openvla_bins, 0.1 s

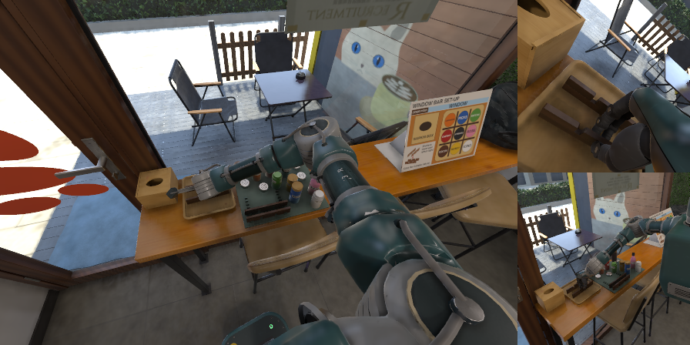R -199 83 758, -3 63 78, -31 -75 59, 4, tips 15 36 124, 24 55 126, 6 55 125, -11 43 57, -21 42 52. Base. Head -25 50. Camera 1613, 0 -64 -77

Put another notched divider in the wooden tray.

128 128 128 128 128 128 6 128 124 129 128 130 128 128 129 129 128 128 128 128 128 128 128 128 128 128 128
